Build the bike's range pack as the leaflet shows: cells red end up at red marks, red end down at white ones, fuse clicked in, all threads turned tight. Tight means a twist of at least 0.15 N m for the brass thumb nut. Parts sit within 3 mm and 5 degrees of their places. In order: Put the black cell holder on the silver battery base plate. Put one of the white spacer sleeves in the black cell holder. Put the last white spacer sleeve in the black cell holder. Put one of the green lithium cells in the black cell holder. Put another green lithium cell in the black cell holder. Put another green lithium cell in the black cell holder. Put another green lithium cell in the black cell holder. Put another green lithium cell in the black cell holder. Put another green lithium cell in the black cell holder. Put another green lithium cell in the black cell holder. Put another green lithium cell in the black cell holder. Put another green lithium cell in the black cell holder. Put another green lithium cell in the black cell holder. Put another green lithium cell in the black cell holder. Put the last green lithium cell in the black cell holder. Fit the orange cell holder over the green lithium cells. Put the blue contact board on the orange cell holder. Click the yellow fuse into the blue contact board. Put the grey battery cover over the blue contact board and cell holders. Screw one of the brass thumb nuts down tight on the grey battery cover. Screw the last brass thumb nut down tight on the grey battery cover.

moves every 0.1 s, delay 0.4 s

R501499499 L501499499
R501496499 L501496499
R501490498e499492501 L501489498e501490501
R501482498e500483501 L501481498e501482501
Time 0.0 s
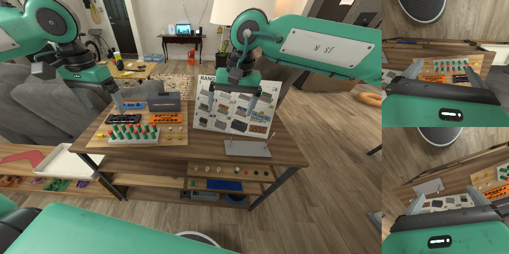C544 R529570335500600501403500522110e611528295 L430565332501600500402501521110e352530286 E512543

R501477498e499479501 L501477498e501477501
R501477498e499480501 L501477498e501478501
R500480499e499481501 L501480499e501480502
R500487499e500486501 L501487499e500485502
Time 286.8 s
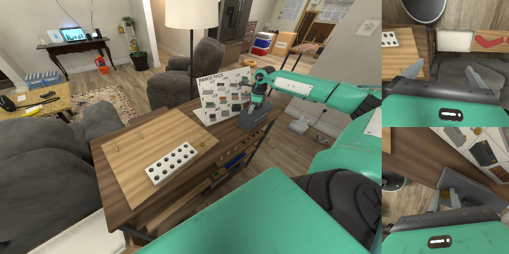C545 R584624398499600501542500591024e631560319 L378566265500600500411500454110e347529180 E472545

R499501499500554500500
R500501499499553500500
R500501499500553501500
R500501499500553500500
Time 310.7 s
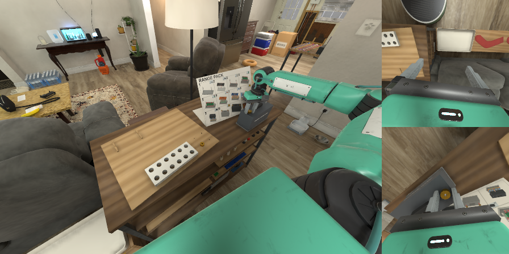C545 R584625398500600500401500485032e631561319 L378566265500600500411500454110e348529179 E472545

R500499499500549500500
R500499499500550500500
R500499499500551500500e499497502 Le500500501
R499499499500551500500
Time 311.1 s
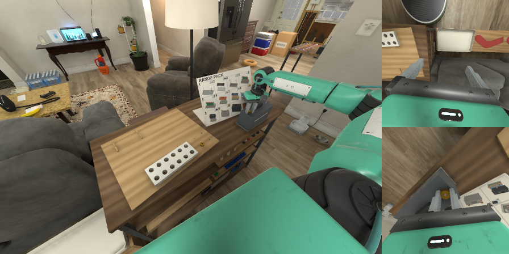C545 R584625398500600500400500501022e631561319 L378566265500600500411500454110e348529179 E472545

R499499499500551500500
R499499499500551500500
R499499499499550500500
R499499499499550500500
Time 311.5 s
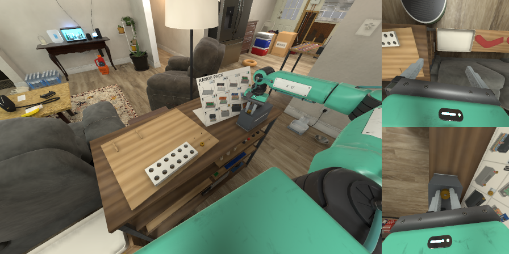C545 R584625398500600500428500569022e631560319 L378566265500600500411500454110e347529179 E472545

R499499499500551500500
R499499499500551500500
R499499499500551500500e497497502
R499499499500551500500
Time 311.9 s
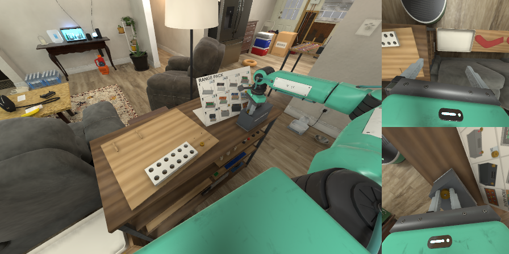C545 R584625398500600500496500600022e631560319 L378565265500600500411500454110e347529180 E472545

R499499500500551500500
R499499500500550500500
R499499500500550500500
R500499500500548500500
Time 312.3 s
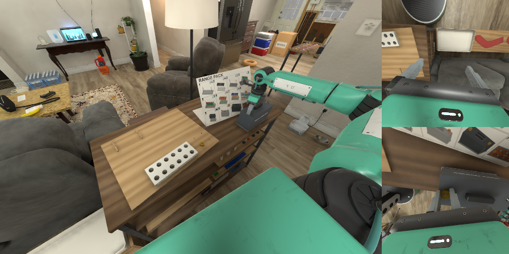C545 R584625398500600500567500574022e631561319 L378566265500600500411500454110e347529180 E472545

R500499500500538500500
R500499500500526500500
R500499500500520500500
R500499500500519500500
